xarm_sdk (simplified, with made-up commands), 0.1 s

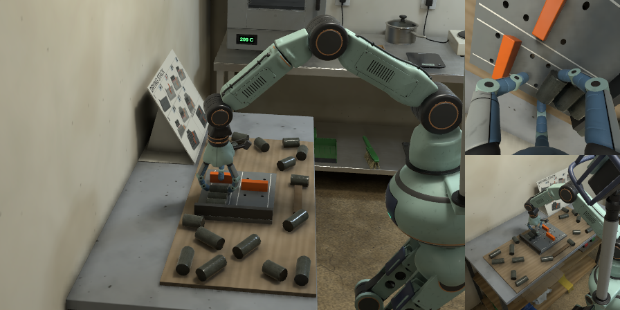R 570 47 65, -1 -15 -99, 1 99 -15, 57, tips 0 -34 145, 34 17 146, -33 17 146. Base. Camera 374 1714 993, 9 -89 -44, -99 -10 2
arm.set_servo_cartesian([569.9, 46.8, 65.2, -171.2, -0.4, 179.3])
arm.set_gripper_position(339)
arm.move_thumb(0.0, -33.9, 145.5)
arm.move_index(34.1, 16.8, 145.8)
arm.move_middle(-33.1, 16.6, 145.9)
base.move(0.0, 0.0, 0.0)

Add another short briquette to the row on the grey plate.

arm.set_servo_cartesian([569.7, 52.0, 59.8, -171.4, 0.0, 179.5])
arm.set_gripper_position(248)
arm.move_thumb(0.0, -35.3, 146.0)
arm.move_index(29.5, 16.8, 145.3)
arm.move_middle(-29.2, 16.7, 145.4)
